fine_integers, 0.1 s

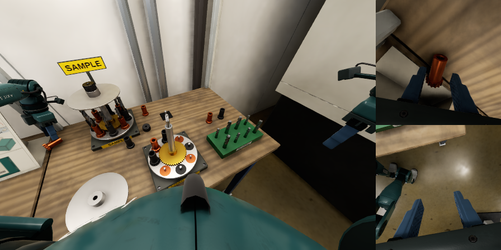R 321 -368 233, 0 0 -100, 51 -86 0, 50. L 437 624 55, -26 11 -96, -40 -92 1, 40. Base. Camera 109 3 487, 69 3 -72, 4 -100 0
32088,-36841,23336,30291,8252,14,5040,43701,62416,5477,-29948,6326,4354,4000,0,0,0

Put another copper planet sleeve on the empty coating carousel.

32102,-36832,23335,30289,8252,12,5040,43724,62521,3485,-29949,6326,4365,4000,-7,19,-3
